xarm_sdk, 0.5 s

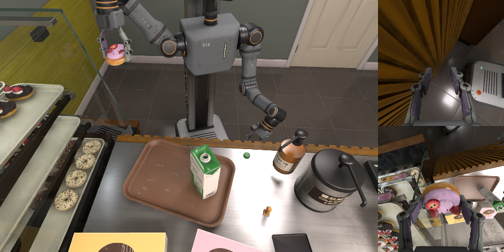R 349 -429 1255, 21 -7 -97, 52 85 5, 76. L 494 87 723, 16 -59 -79, -96 -26 0, 44. Camera 1078 -330 1687, -63 13 -76, 22 97 -2
right.set_servo_cartesian([348.8, -428.7, 1255.4, 177.2, 12.6, 148.0])
right.set_gripper_position(613)
left.set_servo_cartesian([494.0, 86.8, 723.5, 180.0, -37.5, -74.7])
left.set_gripper_position(353)

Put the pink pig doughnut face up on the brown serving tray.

right.set_servo_cartesian([451.6, -401.3, 1155.0, 173.9, 13.6, 166.5])
right.set_gripper_position(608)
